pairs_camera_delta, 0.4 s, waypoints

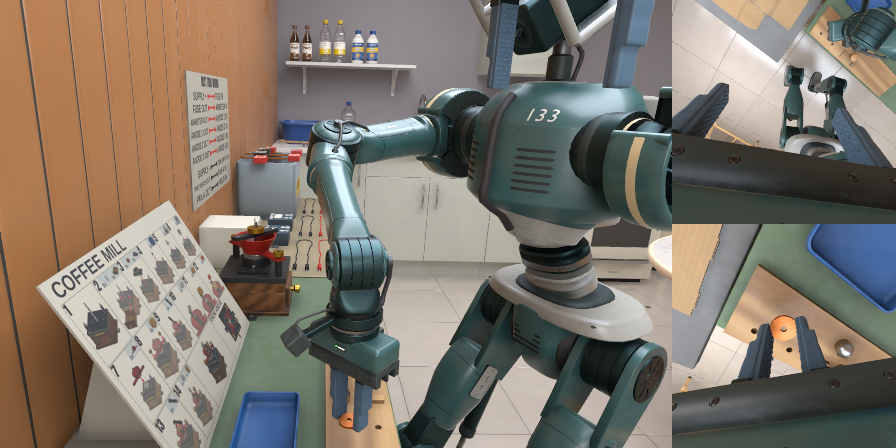R 18 248 599, -3 96 26, -74 -20 64, 25. L 183 -128 390, -3 96 27, -43 -25 87, 110. Base. Camera 1224, 3 -96 -26

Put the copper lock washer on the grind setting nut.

R: position x=-55 y=-92 z=+123 rotation rx=+0.3 ry=+0.1 rz=-0.3 grip=-24 | L: position x=+0 y=+0 z=+0 | base forward=+0 left=+0 turn_left=+0.0
